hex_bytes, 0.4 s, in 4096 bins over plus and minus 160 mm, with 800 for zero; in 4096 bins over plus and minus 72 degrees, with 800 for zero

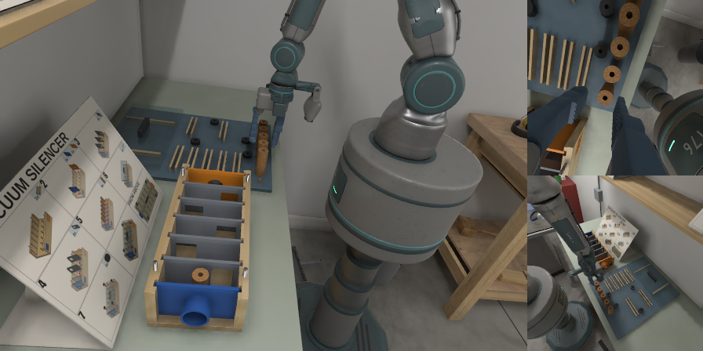R 93 493 857, -1 100 0, 100 1 0, 44. Base. Camera 621, 8 58 81, 99 -14 0

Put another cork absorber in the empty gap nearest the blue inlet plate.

7EC7F080F800800800836800800800
